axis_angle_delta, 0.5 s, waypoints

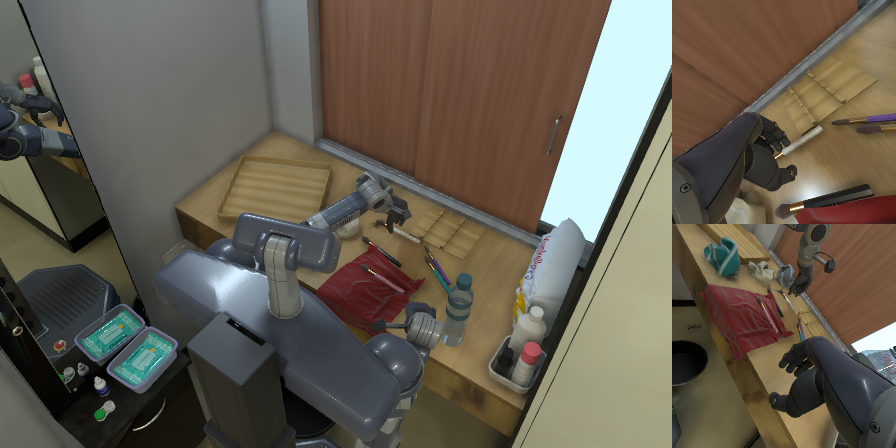R 368 -107 914, 7 4 -100, 85 53 9, 40, tips 15 19 124, 21 74 126, 4 74 125, -12 75 122, -28 77 109. L 701 152 875, 0 -1 -100, -100 2 0, 30, tips 15 -24 124, 21 -69 126, 4 -70 125, -13 -70 122, -28 -71 109. Base. Camera -453 -498 2235, 55 43 -72, 60 -80 -1

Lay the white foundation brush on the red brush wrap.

right position: 0.0 0.0 0.0; thumb: 0.0 0.0 0.0; index: 0.0 0.0 0.0; middle: 0.0 0.1 0.1; ring: 0.0 0.0 0.0; little: 0.0 0.0 0.0
left position: 4.2 1.3 -1.2; rotation: 0.31 -0.33 0.89 1.4; gripper: 3.0; thumb: 0.0 0.0 0.0; middle: 0.0 0.0 0.0; ring: 0.0 0.0 0.0; little: 0.0 0.0 0.0
base: 0.0 0.0 0.0
